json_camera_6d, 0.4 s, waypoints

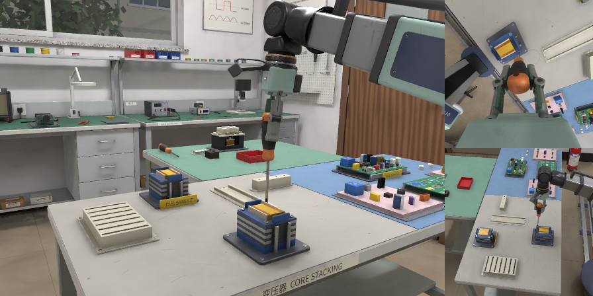R 101 -33 772, -12 98 18, -10 -19 98, 32. Base. Camera 343, 2 -98 -19
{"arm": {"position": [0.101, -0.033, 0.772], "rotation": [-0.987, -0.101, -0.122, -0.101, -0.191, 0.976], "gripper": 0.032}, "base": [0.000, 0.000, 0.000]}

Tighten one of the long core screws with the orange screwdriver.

{"arm": {"position": [0.100, -0.032, 0.771], "rotation": [-0.847, -0.217, 0.486, 0.521, -0.154, 0.839], "gripper": 0.000}, "base": [0.000, 0.000, 0.000]}
